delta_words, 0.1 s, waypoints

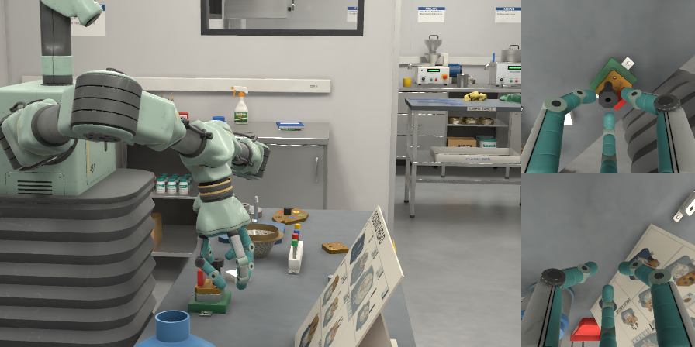R -43 451 1368, 21 98 -4, 97 -21 -10, 35, tips 0 -26 147, 22 13 147, -22 13 146. L -91 484 1636, 0 100 0, -45 0 -89, 39, tips 0 29 146, 20 -16 146, -24 -12 146. Base. Camera 600, 0 19 98, 100 0 0

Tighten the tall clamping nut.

R near 1 tipaway 0 close 1t500501500i500500500m500500500 L right 4 up 27 away 4 tipaway 0 open 47t500524501i527489500m479486501 B500500500
